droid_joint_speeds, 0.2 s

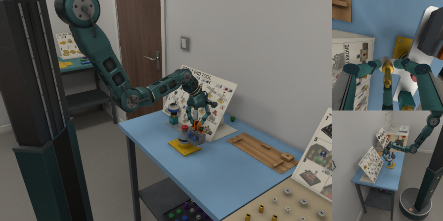R joints -43 16 87 -15 -66 -158, 435 294 957, 1 0 -100, -93 -38 -1, 30, tips 0 -23 152, 20 12 152, -20 12 153. Torso joints 844. Base. Camera 436 -755 1529, -12 89 -44, 99 13 -2

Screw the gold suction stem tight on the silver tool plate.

[0.00, -0.01, 0.01, 0.02, 0.01, -0.04, 0.80, 0.000, 0.000, 0.000, 0.000, 0.000, 0.000, 0.000, 0.000, 0.000, 0.000, 0.000, 0.000, 0.00]
